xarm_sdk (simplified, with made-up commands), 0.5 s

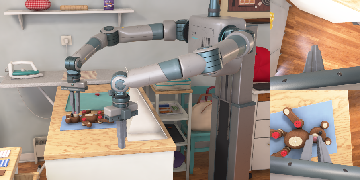R 748 -253 65, 0 0 -100, 75 -66 0, 14. L 756 330 110, 0 0 -100, -99 -15 0, 0. Base. Camera 1329 1540 736, -44 -85 -29, -89 46 -1
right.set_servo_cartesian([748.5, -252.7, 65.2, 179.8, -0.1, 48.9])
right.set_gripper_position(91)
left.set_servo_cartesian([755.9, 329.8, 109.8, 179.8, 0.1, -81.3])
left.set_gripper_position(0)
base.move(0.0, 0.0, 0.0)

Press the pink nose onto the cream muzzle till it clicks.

right.set_servo_cartesian([747.5, -252.6, 65.9, 179.9, -0.1, 48.9])
right.set_gripper_position(277)
left.set_servo_cartesian([755.9, 329.8, 109.8, 179.8, 0.2, -81.3])
base.move(0.0, 0.1, 0.0)
